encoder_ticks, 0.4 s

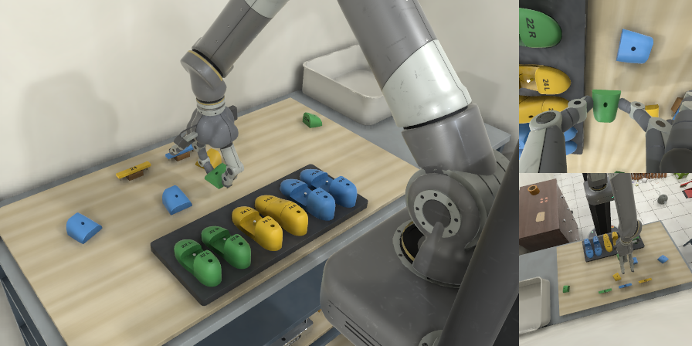R joints -1 37 4 104 -24 46 -2, 603 21 88, 1 -9 -100, 100 7 0, 39, tips 0 -32 175, 30 127 155, 0 31 177, -30 118 163. Torso joints 769. Base. Camera -168 576 781, 60 -54 -59, -64 -76 3
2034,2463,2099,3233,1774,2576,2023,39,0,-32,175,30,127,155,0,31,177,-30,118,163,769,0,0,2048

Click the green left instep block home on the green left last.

1892,2378,2024,3302,1852,2631,2407,25,0,4,160,30,126,156,0,-21,150,-30,117,163,769,0,0,2048
